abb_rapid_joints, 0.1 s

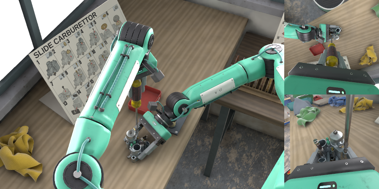R joints 73 52 -92 113 -80 21 -28, 561 -60 20, 26 85 -47, 96 -29 -1, 75. L joints 105 1 -79 73 99 -103 -130, 584 -102 261, 4 -1 -100, 41 91 1, 31. Torso joints 504. Base. Camera 139 433 1053, 40 -51 -76, -79 -61 -1
T_ROB_R: MoveAbsJ [73.0,51.6,-91.7,113.4,-80.5,20.6,-28.1], vmax, fine, tool0;
T_ROB_R: g_MoveTo 74.9;
T_ROB_L: MoveAbsJ [105.4,1.5,-79.4,73.0,99.4,-103.3,-130.2], vmax, fine, tool0;
T_ROB_L: g_MoveTo 30.7;
Set_torso [503.8];
Set_base [0.0,0.0,0.0];

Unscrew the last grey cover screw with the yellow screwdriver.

T_ROB_R: MoveAbsJ [73.0,51.6,-91.7,113.4,-80.8,20.4,-28.1], vmax, fine, tool0;
T_ROB_R: g_MoveTo 65.4;
T_ROB_L: MoveAbsJ [103.9,1.5,-77.2,72.7,98.6,-104.1,-154.7], vmax, fine, tool0;
T_ROB_L: g_MoveTo 0.0;
Set_base [-0.1,0.2,0.0];
